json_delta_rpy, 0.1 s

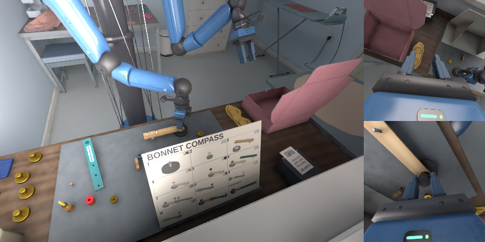R 417 91 68, 0 0 -100, -73 68 0, 32. L 444 408 346, 61 0 -79, 0 -100 0, 45. Base. Camera 855 -206 689, -54 38 -75, 53 85 4

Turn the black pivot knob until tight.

{"right": {"rotation": {"roll": 0.0, "pitch": 0.1, "yaw": -13.3}, "grip": 0.26}}
